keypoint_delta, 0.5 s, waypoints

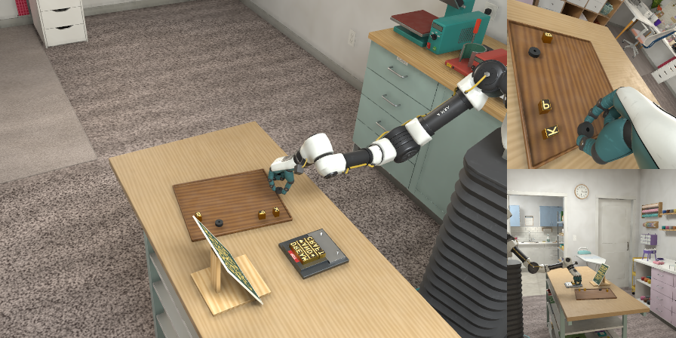R 134 1120 1349, 0 100 0, -89 0 45, 9, tips 20 30 124, 20 64 126, 6 45 63, -10 43 56, -22 42 51. Base. Camera 1204, 3 61 79, 100 -4 0

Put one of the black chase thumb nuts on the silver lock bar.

R529502459494501516508501480t501527490i500473488m500500500r500501500l501500501 B500501500
